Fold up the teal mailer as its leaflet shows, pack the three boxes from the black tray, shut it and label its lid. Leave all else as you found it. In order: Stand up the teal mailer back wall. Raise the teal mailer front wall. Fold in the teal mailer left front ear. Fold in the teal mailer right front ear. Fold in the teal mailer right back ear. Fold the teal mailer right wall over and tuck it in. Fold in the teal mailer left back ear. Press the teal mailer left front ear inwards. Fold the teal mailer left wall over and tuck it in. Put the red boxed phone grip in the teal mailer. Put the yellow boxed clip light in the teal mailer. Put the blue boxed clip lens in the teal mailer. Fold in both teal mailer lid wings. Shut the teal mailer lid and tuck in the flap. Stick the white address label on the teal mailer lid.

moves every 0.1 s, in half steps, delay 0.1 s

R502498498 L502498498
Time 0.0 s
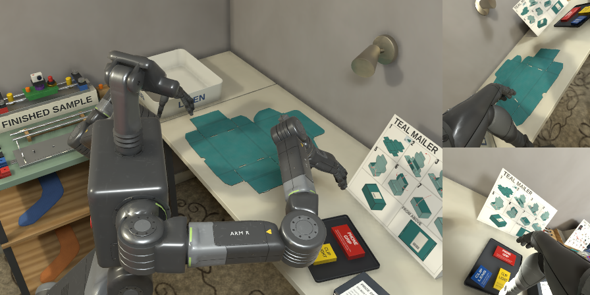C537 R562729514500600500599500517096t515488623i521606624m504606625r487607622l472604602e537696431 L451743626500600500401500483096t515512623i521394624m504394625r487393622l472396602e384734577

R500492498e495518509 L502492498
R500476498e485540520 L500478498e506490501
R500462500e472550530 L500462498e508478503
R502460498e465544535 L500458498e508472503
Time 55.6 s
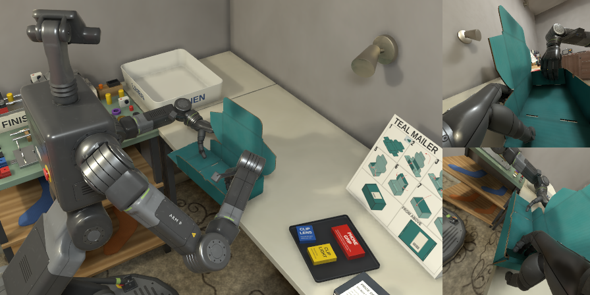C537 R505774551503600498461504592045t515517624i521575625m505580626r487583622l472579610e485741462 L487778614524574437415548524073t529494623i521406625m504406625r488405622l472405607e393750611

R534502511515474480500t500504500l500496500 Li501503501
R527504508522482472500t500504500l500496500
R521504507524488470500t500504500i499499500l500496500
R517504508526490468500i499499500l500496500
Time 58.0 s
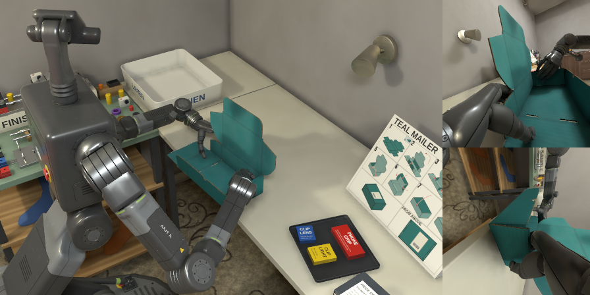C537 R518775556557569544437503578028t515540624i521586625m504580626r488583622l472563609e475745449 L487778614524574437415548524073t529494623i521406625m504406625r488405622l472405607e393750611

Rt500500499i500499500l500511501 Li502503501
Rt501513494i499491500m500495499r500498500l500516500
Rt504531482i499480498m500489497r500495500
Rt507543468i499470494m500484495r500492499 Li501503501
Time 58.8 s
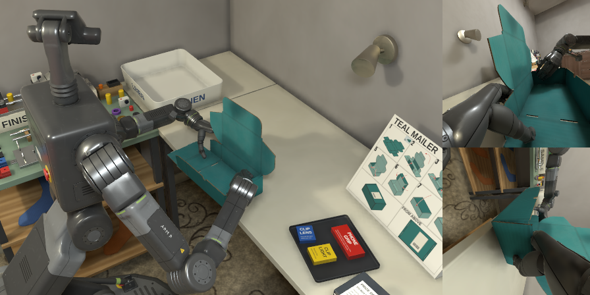C537 R519775555558569543438503578003t516554619i521572624m504572624r488573621l472579609e475745448 L487778614524574437415548524074t529495623i521406626m504406625r488405622l472405607e393750611

R497502507t506531479i499483496m500488497r500495500
R499508504t505525485i499487497m500490498r500496500
R499512504t503519490i500492499m501493499r500498500l500499500
R499516504t503515492i500494499m501494499r500499500l500501500
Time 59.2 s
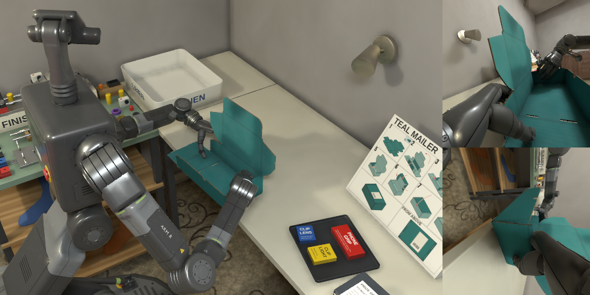C537 R518775555557569544437503578003t515554620i520572625m504572624r488572621l472574609e475744448 L487778614524574437415548524074t529494623i521406626m504406625r488405622l472405607e393750611

R499522504t503513493i500495499 Li501502500
R499528506t503511494i500496499m500495498r500499500
R501532506t503510496i500497500m500495499
R501534504t503511494m500497499
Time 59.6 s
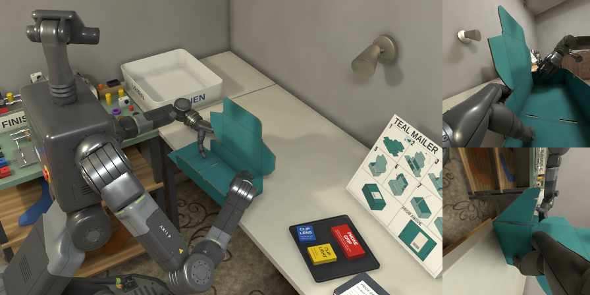C537 R518776555557569544438502578005t514552621i520572624m504572624r487572621l472575609e475745448 L487778614524574437415548524074t528494623i521406625m504406625r488405622l472405607e393750611

R501534504t503512495i500498500m500498500
R500534502t503511495r500501500 Lt484518497
R500536502 Li502503500
hold
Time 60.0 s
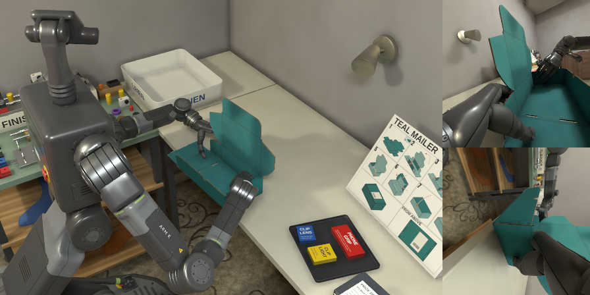C537 R518777556556570543438501578005t513551621i520572625m504572624r487572621l472575609e475745449 L486778614524574437416548524073t528494623i521406625m504406625r488405622l472405607e394750611

Rr500499500
Rt504511495i500499500
hold
R501526504t505517491i500495499m500496499 L495534491
R502512502499498496500t508532478i500485496m500491497r500499500l500499500 L497520492
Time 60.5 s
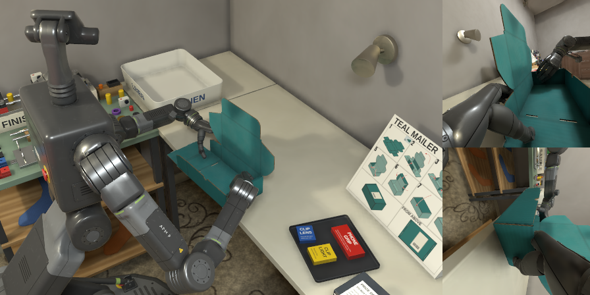C537 R518777556556571543438501578006t513551621i520572625m504572624r487572621l472575609e475745449 L487778614524574437415548524073t528494623i521406625m504406625r488405622l472405607e394750611

R500500502500500498500t510540467i500478493m501488496r500498499 L497504494500500498500
R501498504 L497490496i501502501
Rt510542468i500476492m501485495r501492498l501496500 L491478507i501500500
Rr501493499 L472474532t488512496i501500500
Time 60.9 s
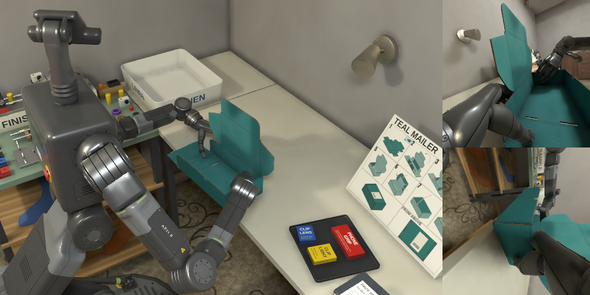C537 R518777556555572542438501579003t514554620i521572625m505572624r487572621l472574609e476745449 L487777614523574437415547524078t523500623i521407625m504406625r488405622l472405607e392751611

R498500500502500498500m500484495l500496500 L454476559502500498500t493505498i501500500
Rt509541466r500492498l500499500 L441480577506502501500t499494502
R497502496 L439486580512506502500t502491504i500499500
R496500484502506500500 L447488568523510503500t502491503i499499500
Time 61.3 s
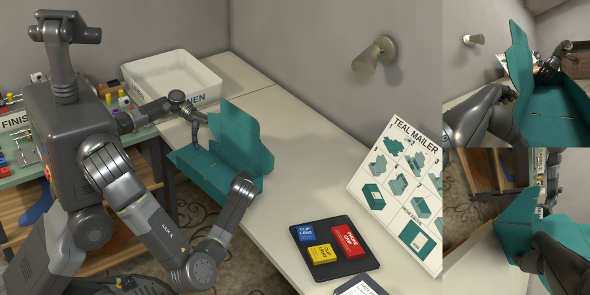C537 R518777556556571543438502578003t514554621i522572625m505572625r488572622l472572609e476745449 L480772623524575439415547525088t511510621i522407625m504406625r488405622l472405607e388749615

R492500471502512500500 L457490553531512504500t500495502
R490500461502516498500 L467490537535514505500t502498501
R490502461500514498500 L472490530537514505500
R492502475500510500500 L475492526537514505500
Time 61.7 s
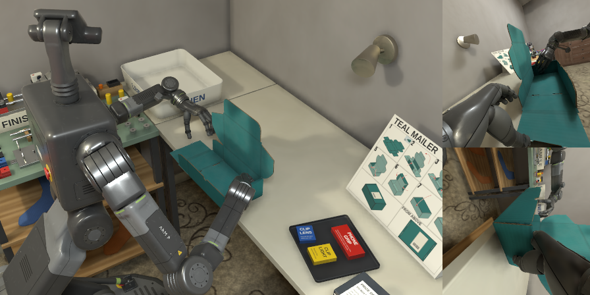C537 R518777551558571539443501582003t514554621i522572625m505572625r488572621l473572609e473745444 L470771635518586452417540539081t513501624i521406625m504406625r488405622l472405607e384744623

L477492526537514505500
L477492526537514505500
L477492526537514505500
L475494524537514503500
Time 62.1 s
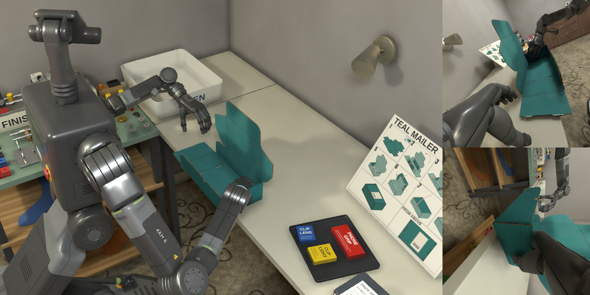C537 R517777548560572536447502585003t514554621i522572625m505572625r488572621l473572609e471745442 L466770641512595473420525555080t515501625i521406625m504406625r488405622l472405607e380740627

L477494522533512503500
Rt509542465i499475491l501500500 L486496514521508503500
L495498505
hold
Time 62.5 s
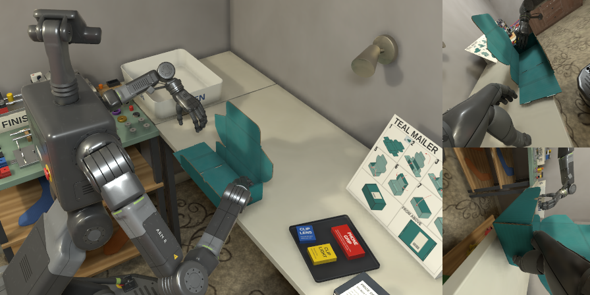C537 R517777548560572536447502585003t514554621i522572625m505572625r488572621l473572609e471745442 L461769646508599493425511565080t515501625i521406625m504406625r488405622l472405607e377738630

Rl501497500
hold
hold
Rl500499500
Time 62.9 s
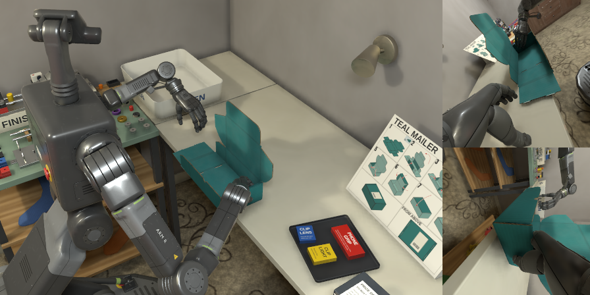C537 R517777548560572536447502585003t514554621i522572625m505572625r488572621l474571609e471745442 L461769646508599493425510565080t515501625i521406625m504406625r488405622l472405607e377738630

L502500500
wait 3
R500502498
R500508498
R500512498
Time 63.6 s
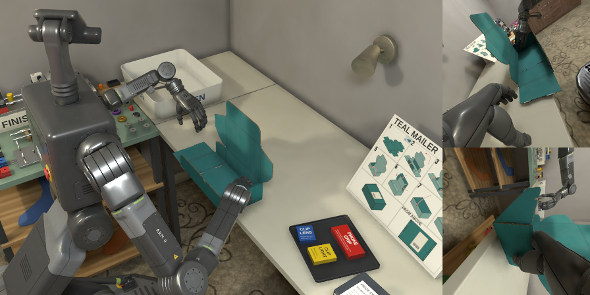C537 R517777548560572536447502585003t514554621i522572625m505572625r488572621l474572609e471745442 L462769646508599493425510565080t515501625i521406625m504406625r488405622l472405607e377738630

R500516498
R500520498
hold
hold
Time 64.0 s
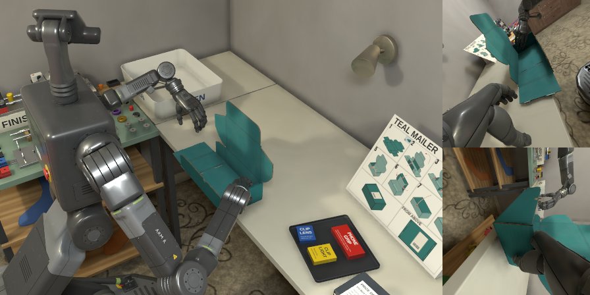C537 R517777548560571537447501585003t514554621i522572625m505572625r488572621l473572609e470745442 L461769646508599493425510565080t515501625i521406625m504406625r488405622l472405607e377738630

L502500500t513493500i500499501m500490500r500490500l500494498
R500522498 Lt526479498i501481495m500478497r499481496l497484491
Lt524464498i502476492m500475495r498476493l496486492
Lt517454490i503479492m500476492r497477490l495491494
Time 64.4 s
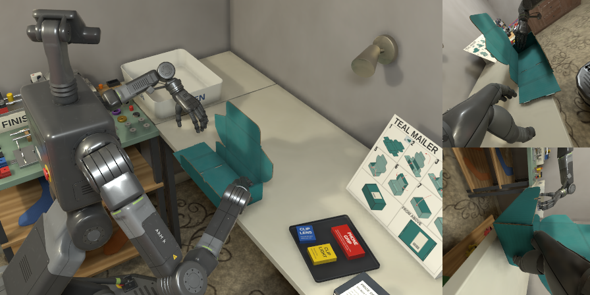C537 R517777548560571537447500585003t514554621i522572625m504572625r487572621l473572609e470745442 L461769646508599493425511565081t533489624i522395624m504391624r487392620l470394601e377738630

Lt507449477i503482490m500476489r497478487l495492493
Lt499452468i503485490m500481491r497481487l495491492
Lt495466470i502486490m500486493r498486489l496490490
Li501487489m500491495r499491493l497492491
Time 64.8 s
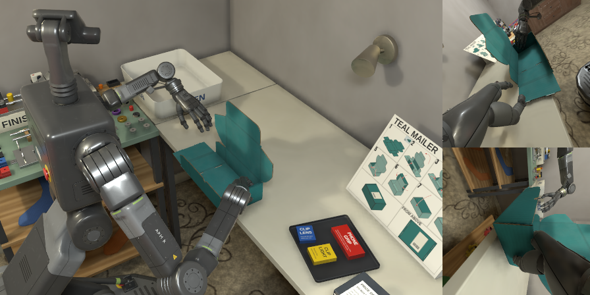C537 R517777548560571537447500585003t514554621i521572625m504572625r487572621l473572609e470745442 L461769646508599493425511565047t543428599i525371611m504362613r483364605l464383592e377738630

Lt500493490i501489489m500492495r499494495
Lt508496491i501492491m500492495r500496496
Lt511495489i501494493m500493495
Lt510495488i501494493m500494495r500499499
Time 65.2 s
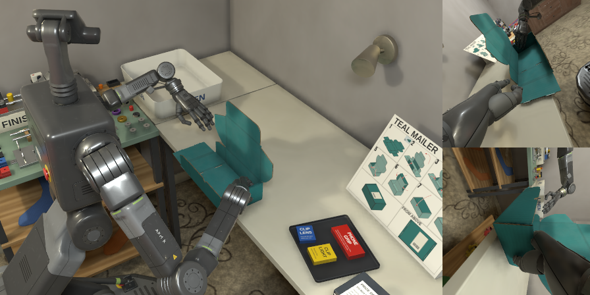C537 R517777548560571537447500585003t514554621i521572625m504572625r487572621l473572609e470745442 L461769646508599493425511565045t546415582i526360602m504351606r483356598l462377585e377738630

Lt506495489
Lt503497492i500498497
hold
L504500501
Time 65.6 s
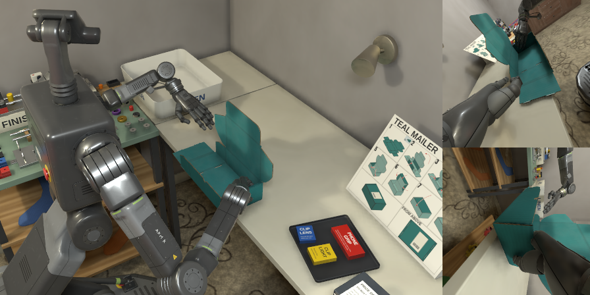C537 R517777548560571537447500585003t514554621i521572625m504572625r487572621l473572609e470745442 L461769646508599493425511565043t554410570i527356597m504347602r483355597l462377585e377738630

Li500497497
hold
Li500498497
Li500501500
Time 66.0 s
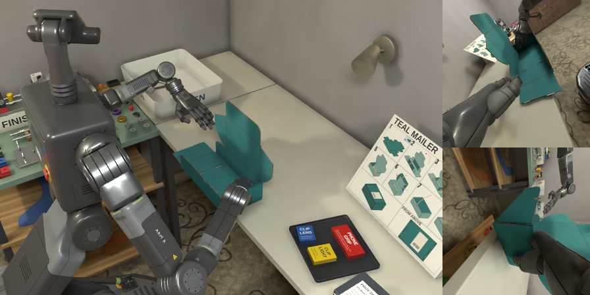C537 R517777548560571537447500585003t514554621i521572625m504572625r487572621l473572609e470745442 L461769646508599493425510565043t555409568i527356596m504347602r483355597l462377585e377738630

Li500501501
L522514499500504498500
L553542500498514498500
L580560494495520497500
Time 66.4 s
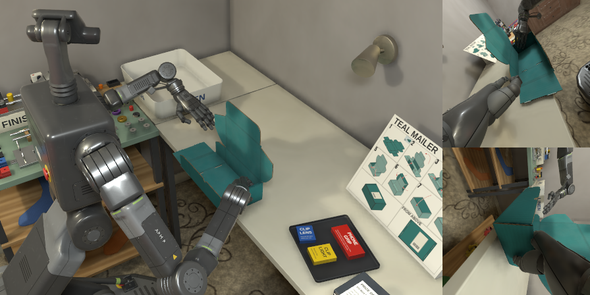C537 R517777548560571537447500585003t514554621i521572625m504572625r487572621l473572609e470745442 L463771646509599493426511566043t555409568i527356597m504347602r483355597l462377585e378738630

R500524498 L589562485495520497500
L566544470500512498500
L528524455504504501500
L485506452507498505500
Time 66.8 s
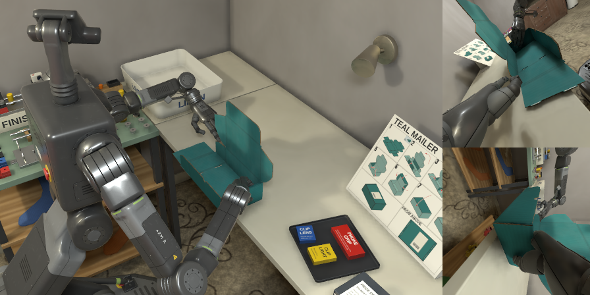C537 R517777548559571537447500585003t514554621i521572625m504572625r487572621l473572609e470745442 L477781642509599490434513574043t555409568i527356597m504347602r482355597l462377585e396736627

L453496456509496509500
L443490456512494510500
L447486445512492512500i501500500
L460486433512490512500i503500500
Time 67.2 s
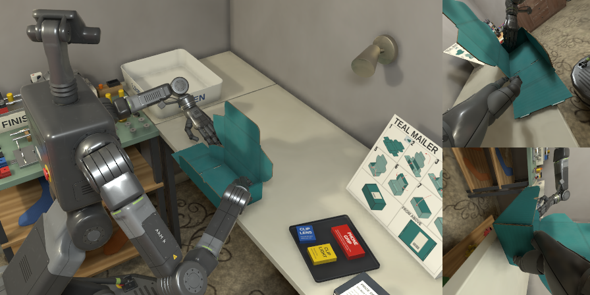C537 R516777549559571537447500585003t513554621i521572625m504572625r487572621l473572609e470745442 L469780634504600497431505572043t555409568i525356597m504347602r482355597l462377585e385741625

L471484425512490514500i505500500
L484484421514486516500i506501499
L498482419515480518500i505500498
L513484421513476518500i502499497
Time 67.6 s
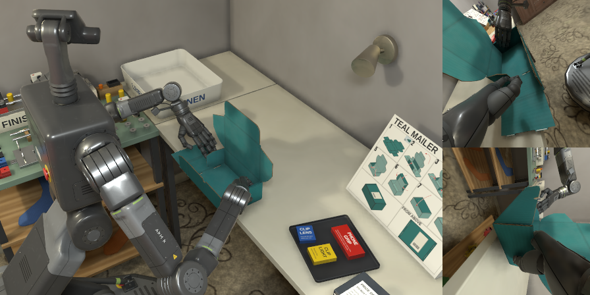C537 R516777549559571537447500585003t513554621i521572625m504572625r487572621l473572609e471745442 L463777620494600506425491565042t555409568i530358598m504347602r482355597l462377585e377744623

L523482426513472520500i498498499m501499499
L529484435511468519500i496499501m502499498
L530484441509464517500m503498497
L528488445506464515500m503497496
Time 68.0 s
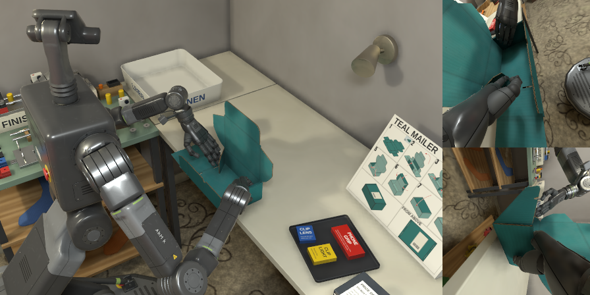C537 R516777549559571537447500585003t513554621i521572625m504572625r487572621l473572609e471745442 L466774606480597512416476548043t555409568i528355596m505348603r482355597l462377585e384747619

L531488449506462513500i499501501m501498497r500499499
L525492462505470509500m499500501r500497497
L515496480503484506500m498501502r499496495
L501502504500502500500m498502502r499495495
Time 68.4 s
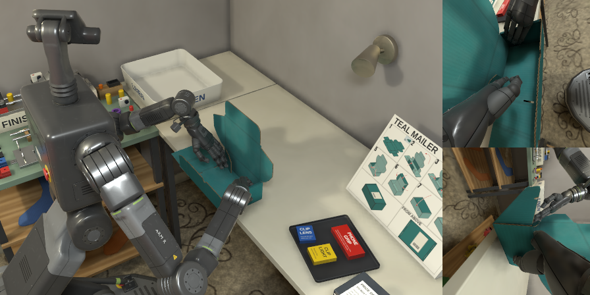C537 R517777548559571537447500585003t513554621i521572625m504572625r487572621l473572609e471745442 L470772597470595510409468527044t555409568i527357597m506345600r483356598l462377585e394748613

L488506528497520494500r499496495
L476506546495530491500r499497497
L468506555494530489500r499500501
L460498558494522487500r498504505
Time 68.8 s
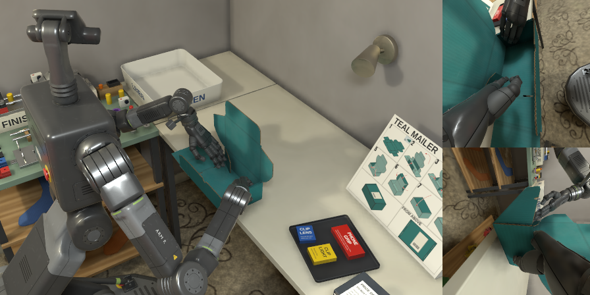C537 R517777548559571537447500585003t513554621i521572625m504572625r487572621l473572609e471745442 L467773602474596512413472540043t555409568i527357597m504347602r483352594l462377585e390748616

L450490558494510487500r498506507
L441472553492498485500r500501501e416492520
L434452544489486483500r501497496e409492513
L446448528489480479500r501495494
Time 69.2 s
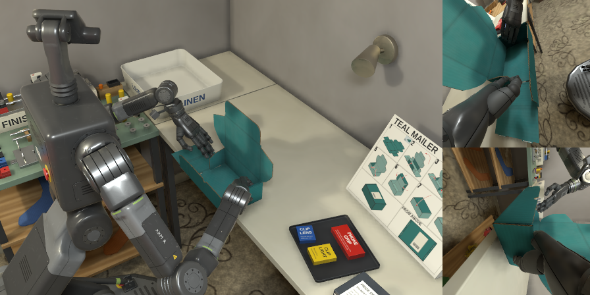C537 R516777548559571537447500585003t513554621i521572625m504572625r487572621l473572609e471745442 L458770613485599508412483545043t554409568i527357597m504347602r481359602l462377585e376746622

L471462508490478475500
L502482488490478473500
L521494477490476471500
L533500475490476471500
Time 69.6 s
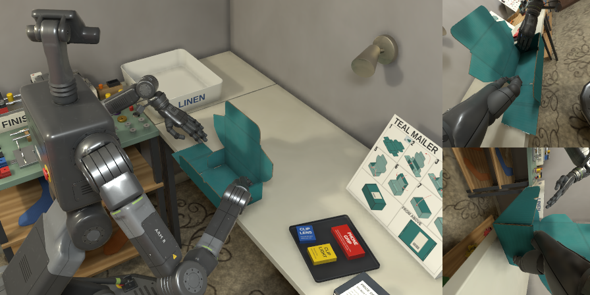C537 R516777548559571537447500585003t513554621i521572625m504572625r487572621l473572609e471745442 L453763613502600500405502532043t554409568i527357597m504347602r482356599l462377585e362746620

L541500480492478471500
L538500486495482477500
L525500492
hold
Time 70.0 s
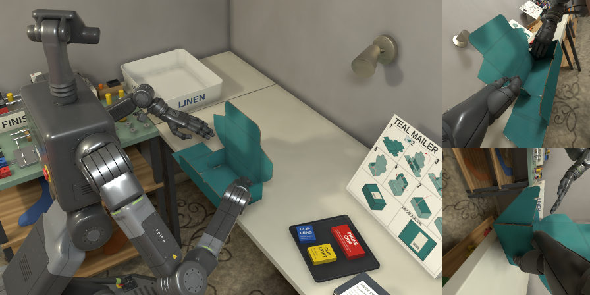C537 R516777548559571537447500585003t513554621i521572625m504572625r487572621l473572609e471745442 L460763610520598497404520518043t554409568i527357597m504347602r482356599l462377585e359752611

hold
hold
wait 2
L523496507498500500500
L540492512
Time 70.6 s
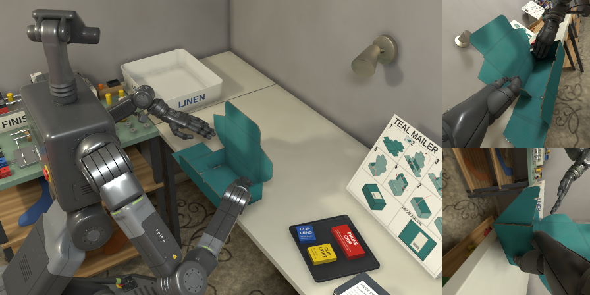C537 R516777548559571537447500585003t513554621i521572625m504572625r487572621l473572609e471745442 L461763609520598497404520518043t554409568i527357597m504347602r482356599l462377585e359753610

L536492511
L511498504r499494491
L461504498503504506500
L418506492504508514500r499493491e434486506
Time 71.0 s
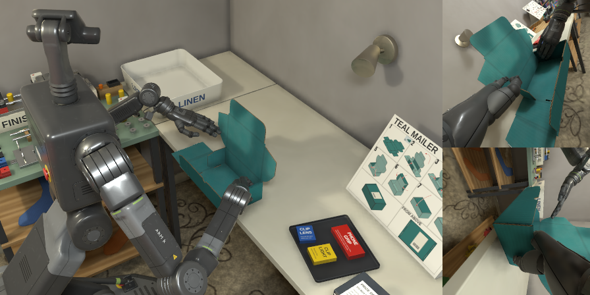C537 R517777548559571537447500585003t513554621i521572625m504572625r487572621l473572609e471745442 L466762611520598496404520518043t554409568i527357597m504347602r483355598l462377585e364753611

L390508484505512519500e416478508
L388510478505512521500r500501501e412474505
L387510474505512523500r501505506e410466503
L393514471505512521500r501505507e410462495
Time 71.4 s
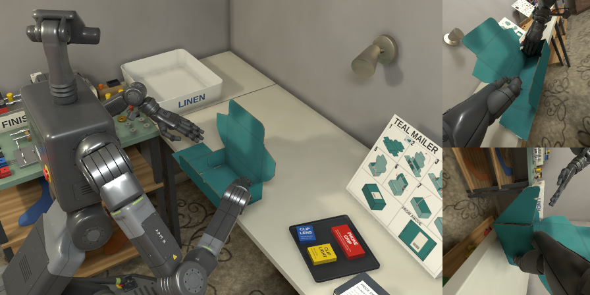C537 R516777548559571537447500585003t513554621i521572625m504572625r487572621l473572609e471745442 L447763608510599498404510525043t554409568i527357597m504347602r482350591l462377585e350749612

L407532469502510516500e412468479
L429554468501508510500e421480461
L460572474
L491576481500502500500
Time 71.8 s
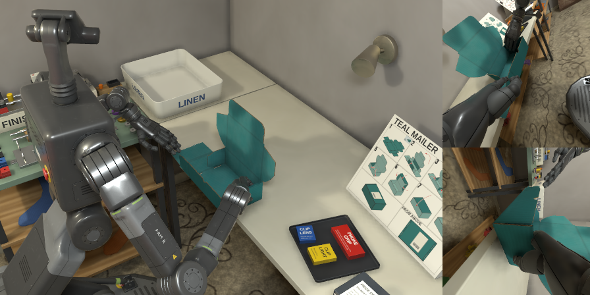C537 R516777548559571537447500585003t513554621i521572625m504572625r487572621l473572609e471745442 L428769603500600500405500531043t554409568i527357597m504347602r483355597l462377585e333743608

L527550506500506502500
L555518530503512506500
L574492548504520512500e601516566
L578488547506524515500r499499497
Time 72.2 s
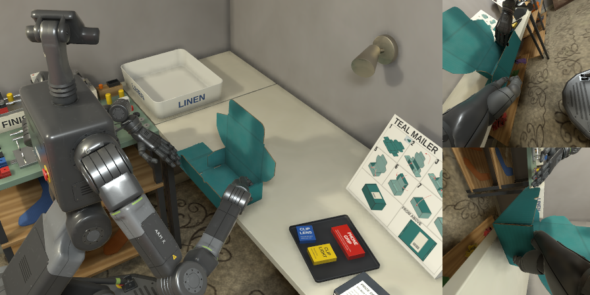C537 R516777548559571537447500585003t513554621i521572625m504572625r487572621l473572609e471745442 L430779603498600501406498535043t554409568i527357597m504347602r483355598l462377585e335745607

L579486539506530515500r497495493
L579486527508536513500r497496493
L579486513508538513500m499499500r500501500
L575488499508538511500m498500501r501503504
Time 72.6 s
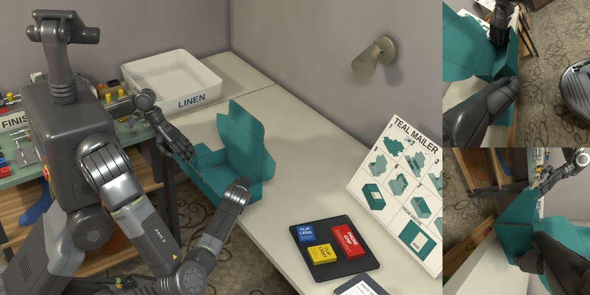C537 R516777549560571537447500585003t513554621i521572625m504572625r487572621l473572609e471745442 L442777610490599506414488550042t554409568i527357597m505348602r481352593l462377585e357746619

L571490488507540509500m498500501r501503504
L566492480509540507500m498498498
L562494469509538509500i500499499m500498498r501501502
L555496462511534508500i500498497m501499499
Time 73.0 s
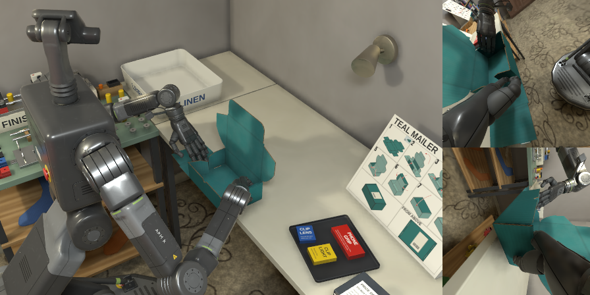C537 R516777549559571537447500585003t513554621i521572625m504572625r487572621l473572609e471745442 L457775610485598516434479572042t554409568i527358598m503347603r483355597l462377585e378744623

L538498470507522505500i501497495r500500501
L513500490502506502500i501497495
L482502515495488497500i502497495l498501500
L458504530491474493500t499499499i503498498e432512502
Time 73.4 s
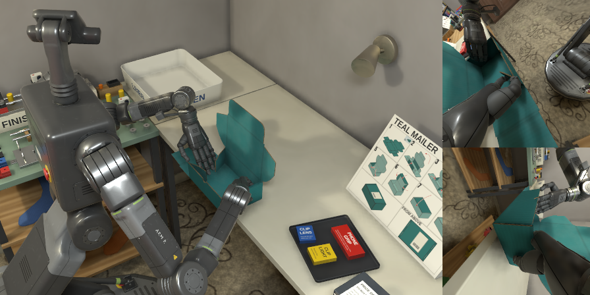C537 R517777548559571537447500585003t513554621i521572625m504572625r487572621l473572609e471745442 L464774605485596523447472580044t555410568i526356595m504346602r483355598l462377585e389743622

L445504536491464491500i503501502l499500500
L440502531491462491500t500499500i502506509l501499500
L435488536491464491500t500500501i500507509
L426472545490466489500i498505506
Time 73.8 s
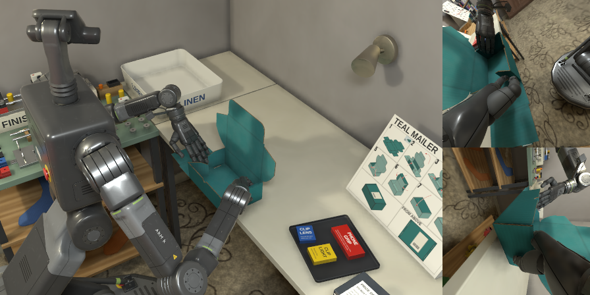C537 R516777548559571537447500585003t513554621i521572625m504572625r487572621l473572609e470745442 L455775610486598514430480569043t555409567i529356596m504346602r483355598l460377585e374745623

L419458554492468489500i498499499
L421456554492472489500i499496496
L449468538
L480486517498494498500i500499498
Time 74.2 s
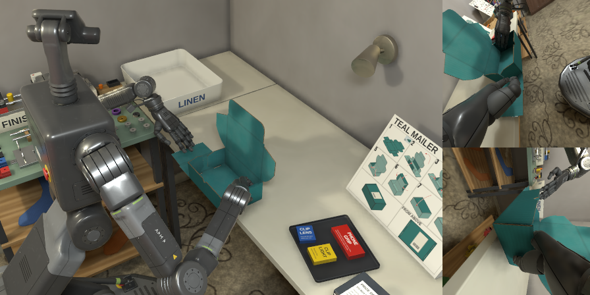C537 R516777548559571537447500585003t513554621i521572625m504572625r487572621l473572609e471745442 L439768619492600506416490553042t554409568i527358599m504346602r483355598l461377585e352740624

hold
Li500499498
Li500496495
L499502496494494499500t514513512i495534522m500551525r505554524l507520518
